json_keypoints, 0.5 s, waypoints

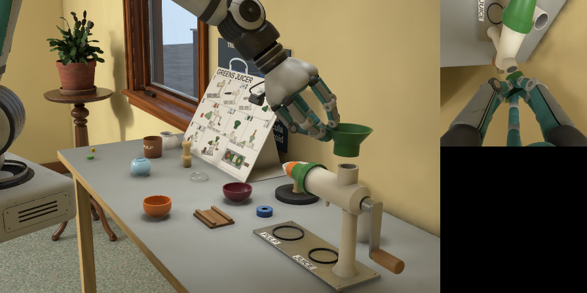R 495 -416 280, 33 -54 -77, 42 -65 63, 7, tips 0 -9 146, 12 -4 148, 7 10 147, -7 10 147, -12 -4 147. Base. Camera -332 -934 532, 70 66 -28, 69 -73 0
{"arm": {"points": [455.5, -351.9, 372.8, 489.7, -407.8, 271.4, 501.1, -425.2, 288.4], "thumb": [0.0, -9.4, 146.5], "index": [11.6, -3.7, 147.7], "middle": [7.3, 10.5, 146.7], "ring": [-6.7, 10.3, 147.2], "little": [-11.6, -3.5, 147.4]}, "base": [0.0, 0.0, 0.000]}

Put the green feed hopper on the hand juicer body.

{"arm": {"points": [455.4, -356.4, 354.2, 491.1, -415.4, 255.5, 499.4, -428.4, 268.2], "thumb": [0.0, -6.3, 144.7], "index": [4.8, -1.8, 143.4], "middle": [4.2, 5.2, 143.7], "ring": [-3.8, 4.8, 143.3], "little": [-5.3, -0.5, 143.8]}}
